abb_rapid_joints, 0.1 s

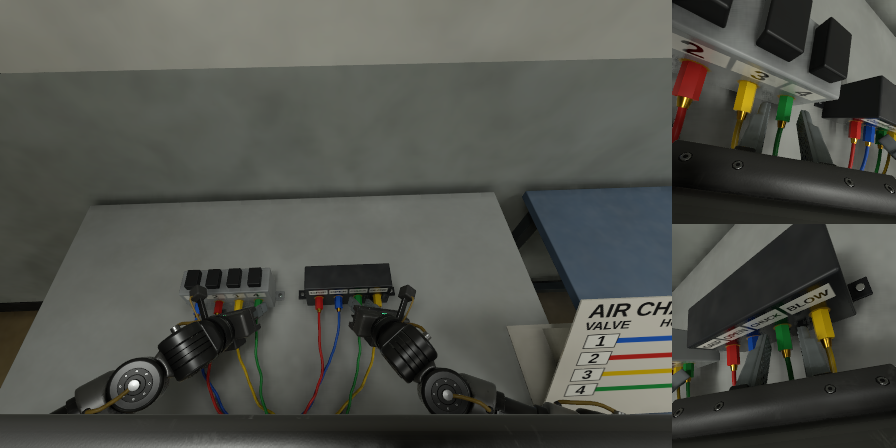R joints 6 24 -70 107 32 -47 -129, 408 -57 60, 68 33 -65, 4 -91 -41, 32. L joints -3 40 -49 116 5 -46 -109, 392 186 61, 61 -30 -73, 4 -91 41, 32. Torso joints 942. Base. Head 0 55. Camera 121 0 787, 58 0 -82, 0 -100 0
T_ROB_R: MoveAbsJ [6.3,24.0,-69.6,107.0,31.9,-46.9,-128.6], vmax, fine, tool0;
T_ROB_R: g_MoveTo 32.4;
T_ROB_L: MoveAbsJ [-3.2,39.6,-49.2,115.7,4.5,-45.9,-109.4], vmax, fine, tool0;
T_ROB_L: g_MoveTo 32.4;
Set_torso [942.3];
Set_base [0.0,0.0,0.0];
Set_head [0.0,54.9];

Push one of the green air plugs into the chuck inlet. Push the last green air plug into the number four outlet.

T_ROB_R: MoveAbsJ [6.3,23.9,-69.6,107.0,32.0,-46.9,-128.6], vmax, fine, tool0;
T_ROB_L: MoveAbsJ [-3.2,39.5,-49.2,115.8,4.6,-45.9,-109.5], vmax, fine, tool0;
Set_base [0.1,0.0,0.0];
Set_head [-0.1,54.9];
